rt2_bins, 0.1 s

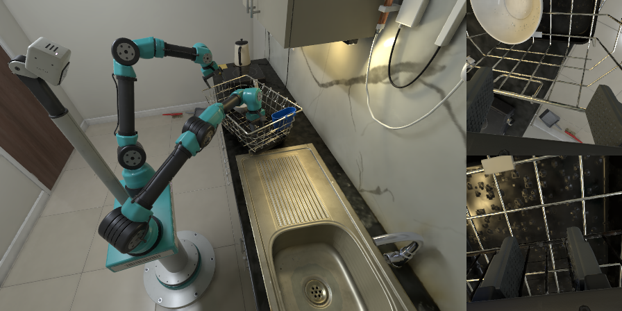R 702 234 965, 6 -20 -98, -96 -27 -1, 45. L 551 538 1142, 32 3 -95, -94 -6 -33, 94. Camera 365 -696 1737, 13 70 -70, 96 -27 -8

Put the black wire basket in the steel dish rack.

0 128 128 128 128 128 128 159 128 128 128 128 128 128 0
